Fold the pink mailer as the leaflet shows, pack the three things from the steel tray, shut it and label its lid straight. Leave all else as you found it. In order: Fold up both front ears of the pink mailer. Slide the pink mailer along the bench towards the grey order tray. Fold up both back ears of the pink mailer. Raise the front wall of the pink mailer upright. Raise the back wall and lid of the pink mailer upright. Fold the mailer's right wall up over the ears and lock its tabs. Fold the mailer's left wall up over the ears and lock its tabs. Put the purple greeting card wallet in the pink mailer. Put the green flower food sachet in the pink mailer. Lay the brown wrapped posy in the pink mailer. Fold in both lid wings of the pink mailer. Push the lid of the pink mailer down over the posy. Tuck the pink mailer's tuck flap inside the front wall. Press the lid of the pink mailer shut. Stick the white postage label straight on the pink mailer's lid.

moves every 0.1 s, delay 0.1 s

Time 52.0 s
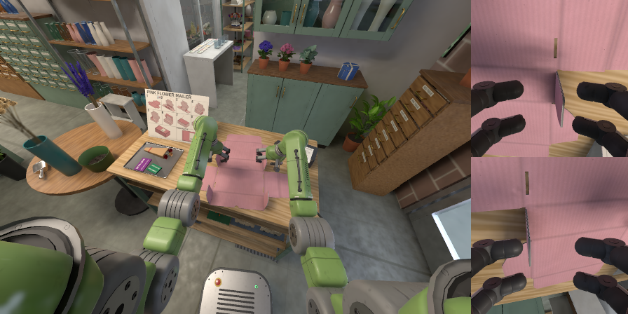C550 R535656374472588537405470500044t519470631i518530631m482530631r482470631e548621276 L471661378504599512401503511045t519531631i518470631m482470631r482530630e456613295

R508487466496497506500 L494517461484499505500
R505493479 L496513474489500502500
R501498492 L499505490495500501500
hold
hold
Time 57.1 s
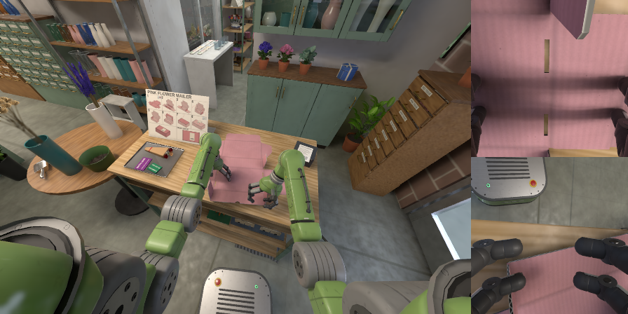C549 R521665328460589479409464521044t519470631i518530631m482530631r482469631e546617267 L469681370500600499400500509126t519575646i518425646m482425646r482575646e456619295

R501492529e501485524 Li500504501m500505502
R501496530e500489525 Le500508498
R500501528 Lr500495502
R499504527 Li500505502m500506503
R498507525
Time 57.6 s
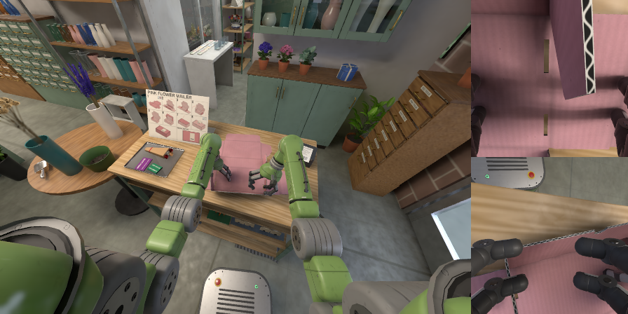C549 R522662342460589479409465520044t519470631i518530631m482530631r482472629e546612281 L469681370500600499400500509126t519575646i518425646m482425646r482575646e456620295

R498510522r500497502 Lt499495502m500507503
R498510517r500496503 L499517495i500505502r500494502
R498508510500500501500 L499509495i500506502
Rr500495504 L499501495
L499492496m500507502
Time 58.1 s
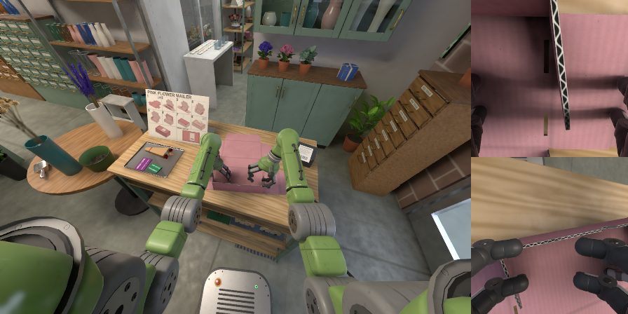C550 R521664350461590479409465520044t519470630i518530631m482530631r482472629e546612286 L469681368500600498400500509126t518574647i518426646m482425647r482574647e456620293

Rr500494504 L499487496
L500489498t500501499i500498500m500501500r500501500
Rr500494503 Lt501503499i500496499m500496499r500504499
Rr500494503 Lt501504499m500495499
Rr500493503 Lm500496499
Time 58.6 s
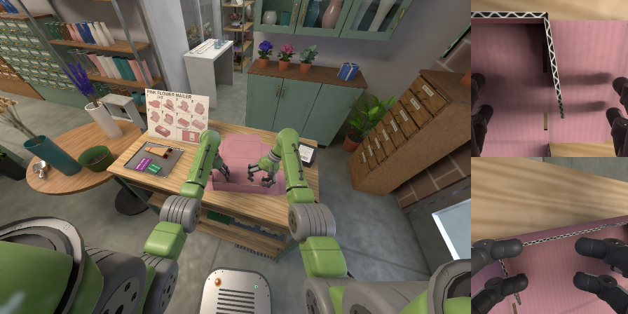C550 R521664349461590480409465520044t519470630i518530631m482530631r482471630e546612285 L469677367500600497401500511126t518572647i518427647m482429648r482572648e456618293

Lt500499498i500500498m500498499r500501499
Lt500492502i500510503
Rr500493504 Lt500473507i500517505
Rr500492504 Lt500473506i500517504
Lt500473504i500517503
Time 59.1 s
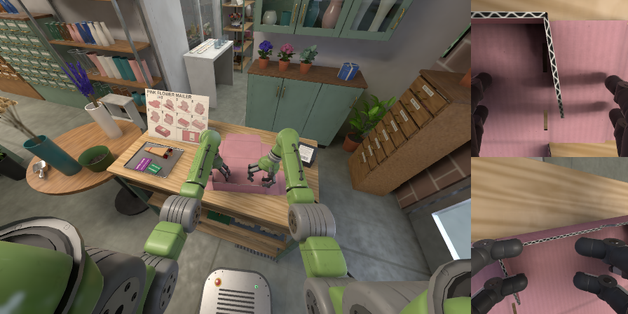C550 R521664349461590480409465520044t519470630i518530631m482530631r482471631e546612285 L469677367500600497401500511094t518551653i518441651m482426647r482574646e456618293

Lt500472501i500518502
Lt500473499i500517501
Rr500492503 Lt500478497i500517500
Lt500486496i500517499
Lt500491496i500517498
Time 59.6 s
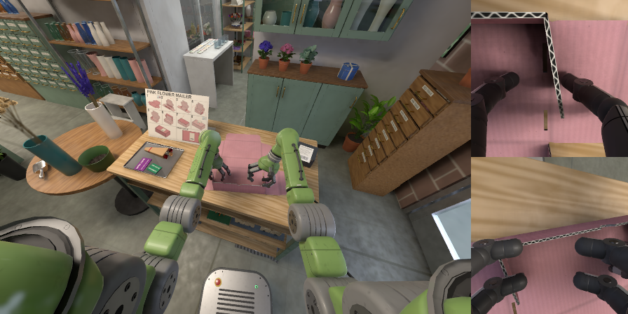C550 R522664349461590480409465520044t519470630i518530631m482530631r482470631e546612285 L469677367500600497401500511033t518515651i518466652m482426647r482574646e456618293

Lt500491495i500517497
Rr500492503 Lt500492495i500517496
Li500516495
Li500516494
Li500505498
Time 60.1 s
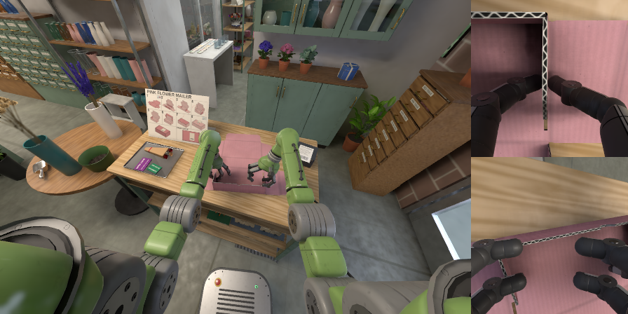C550 R522664349461590480408465519044t519470631i518530631m482530631r482469631e546612285 L469677367500600497401500511000t518506646i518489647m482426647r482574646e456618293

Lt500498499i500514493
Lt500496498i500515493
Lt500494497
Lt500492496
Lt500491496
Rr500493503 Lt500490496
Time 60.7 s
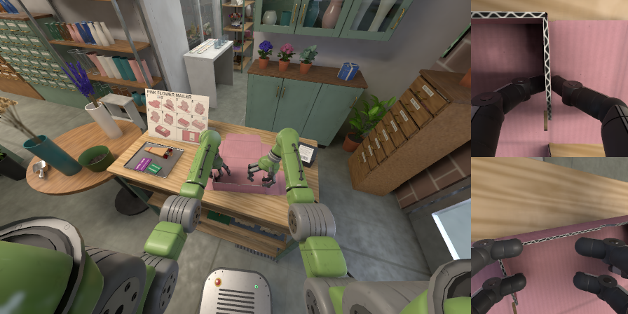C550 R522664349461590480408465519044t519470631i518530631m482530631r482469631e546612285 L469677367500600497401500511000t518506645i518492646m482426647r482574646e456618293

Lt500489496
hold
hold
hold
L501507500495500501500
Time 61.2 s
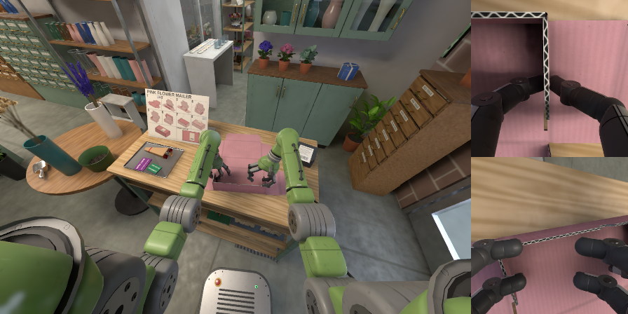C550 R522664349461590480408465519044t519470631i518530631m482530631r482469631e546612285 L469677367500600497401500511000t518505646i518491646m482426647r482574646e456618293

L501515500489500501500
L501521500487500501500t500500499
R500504497 L500524500488500501500
R501495497 L499519498492500501500t499498497
R503486499499501501500r500494503 L499520497t499493496
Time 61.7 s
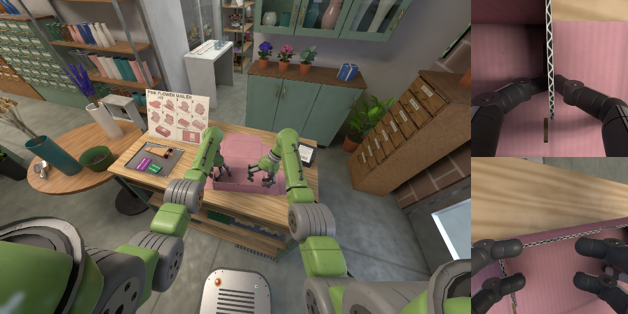C549 R522663350461590480409464519044t519470631i518530631m482530631r482465633e546611287 L469681370498598481401500511000t519509646i518494645m482424646r482576645e458611307

R505483505503501500500r500499500 Lt498489495
R507486509507500500500r500505498 Lt498486495
R511491513512500499500r500506497 Lt498483495
R513494517515500498500
R514496518517500498500
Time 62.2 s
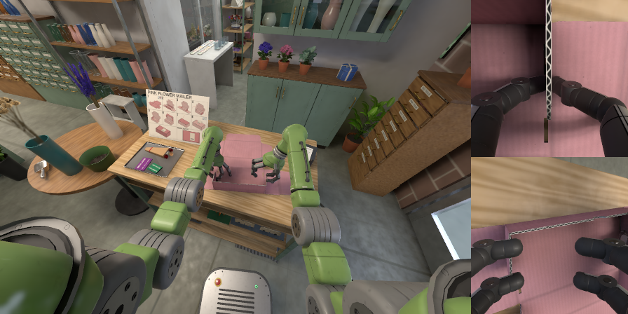C549 R527655354462592496408463514044t519470631i518530631m482530631r482468631e548613283 L469681370498598482401500511000t517504646i518491646m482424646r482576645e458612307

R514497518517500498500 Lt501500498
R514497518517500498500 Lt502501497
R513497519517500498500 Lt502500495
R511499523517500498500 Lt501495494
R507502528516500498500 Lt500490494
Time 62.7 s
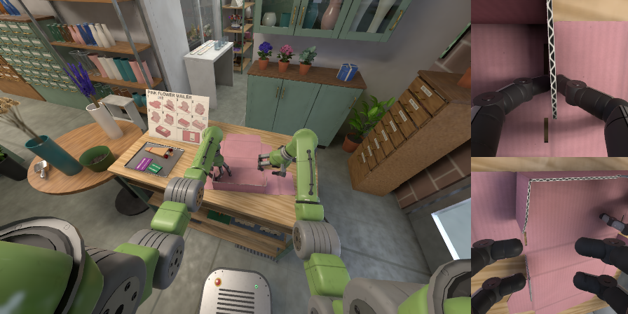C549 R534653364465590526407463501044t519470631i518530631m482530631r482469631e550622277 L469681370498598482401500511000t520510644i518496644m482424646r482577645e457612307

R502505535515500498500 Lt499486495
R498508541515500498500 Lt499486496
R494511547514501498500
R492513550514501498500
R491513551514500498500
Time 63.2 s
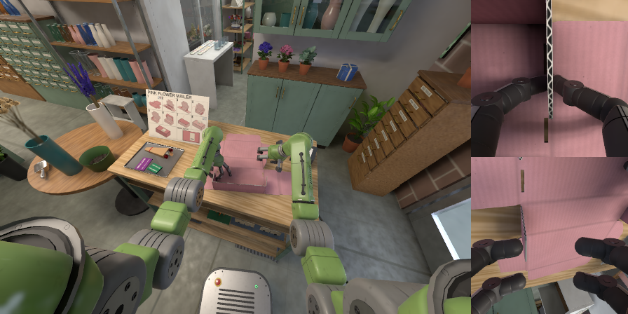C549 R534656386468581549406467492044t519470631i518530631m482530631r482469631e549626282 L469681370498598481401500511000t519507645i518493645m482424645r482577645e458612307

R490513551514500499500
R490513551514501499500
R491513548513501499500
R494509530508500499500
R497505512
